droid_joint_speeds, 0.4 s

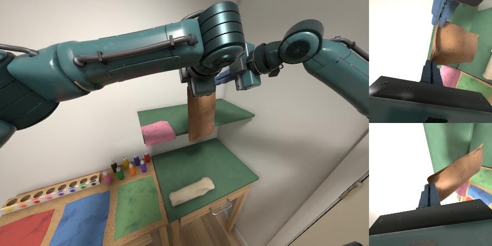R joints 100 65 -64 113 84 -65 -55, 516 -219 1376, 78 40 -48, -49 -9 -87, 3. L joints 114 -5 -78 86 53 -97 -1, 495 -122 1374, 87 -5 -50, -50 -8 -86, 3. Torso joints 508. Base. Head -12 30. Camera 117 -19 1461, 85 -18 -50, -21 -98 0

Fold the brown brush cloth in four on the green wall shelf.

[-0.06, -0.23, -0.05, -0.31, -0.07, 0.03, -0.12, 1.00, -0.09, 0.04, -0.04, -0.22, -0.04, 0.19, -0.18, 1.00, 0.000, 0.000, 0.000, 0.000, 0.00, 0.00]
